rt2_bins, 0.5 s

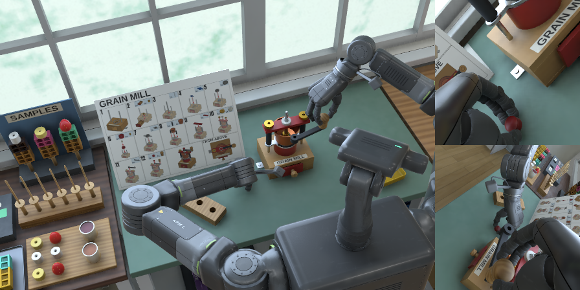R 487 -147 235, 0 0 -100, -14 99 0, 22, tips 14 26 124, 25 62 126, 5 63 125, -10 43 56, -22 42 51. L 485 84 15, 0 1 -100, -96 27 1, 13, tips 15 -31 124, 24 -59 125, 7 -58 126, -10 -43 56, -22 -42 51. Base. Camera -462 348 1387, 63 -12 -77, -26 -96 -7

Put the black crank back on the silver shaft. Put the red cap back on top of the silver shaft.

0 168 123 172 128 128 102 236 128 128 128 128 128 128 128 128 128 128 128 128 128 128 128 128 128 128 128 128 128 254 128 128 128 128 128 128 128 128 128 128 128 128 128 128 128 128 128 128
